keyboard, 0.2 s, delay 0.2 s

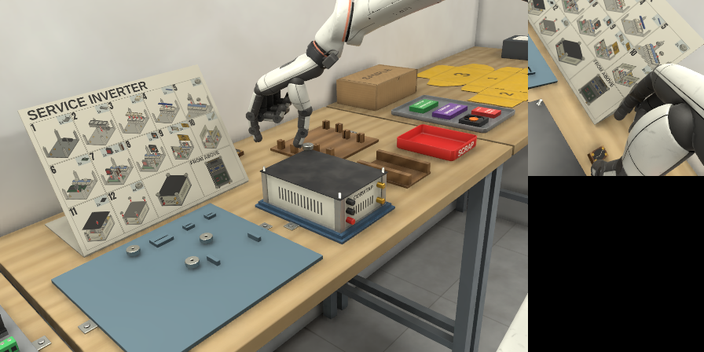R 1 404 1080, -9 100 2, -96 -10 27, 46, tips 23 20 177, 21 113 178, 9 62 105, -14 57 94, -30 55 85. Base. Camera 512, -3 42 91, 100 7 0

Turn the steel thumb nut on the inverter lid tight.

> d18 s9 x1 thumb 0 -1 0
